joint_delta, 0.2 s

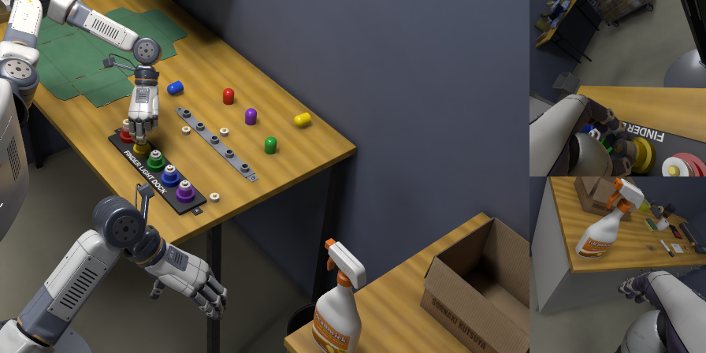R joints 81 52 -49 107 -115 99 -137, 564 -268 306, 0 0 -100, 100 0 0, 96, tips 15 -12 123, 21 106 124, 4 106 125, -13 107 122, -28 104 102. L joints 66 106 -87 115 129 -65 -96, 299 419 71, 5 -2 -100, -3 100 -2, 16, tips 16 -30 124, 24 -60 126, 6 -62 125, -11 -43 56, -22 -42 51. Torso joints 644. Base. Camera 747 -1085 1393, -5 73 -69, 99 12 5

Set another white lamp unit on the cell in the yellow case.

R500500500500500500500500 L500499499499500501499502t500502500i500498500m500498500r500500500l500500500 B500500500
